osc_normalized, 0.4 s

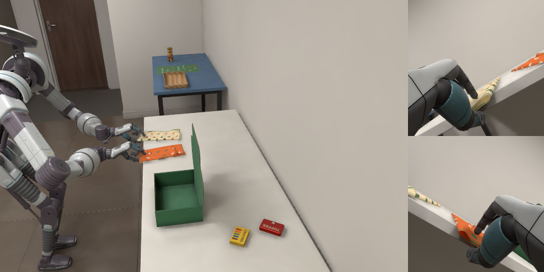R 673 -113 -3, 77 -2 -64, 64 -2 77, 19, tips 22 30 153, 23 86 155, 9 54 92. L 675 120 1, 76 -1 -65, -65 -1 -76, 18, tips 21 -32 154, 22 -86 155, 9 -54 93. Base. Camera 795 -1890 1041, 13 87 -47, 99 -16 -3

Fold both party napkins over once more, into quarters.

[0.017, -0.004, 0.024, 0.000, 0.000, 0.000, 0.84, -0.005, 0.037, -0.001, 0.003, -0.042, 0.000, 0.000, 0.000, 0.000, 0.026, -0.001, 0.023, 0.000, 0.000, 0.000, 0.83, 0.000, -0.036, -0.008, 0.005, 0.047, -0.006, 0.000, 0.000, -0.009, 0.000, 0.000, 0.000]
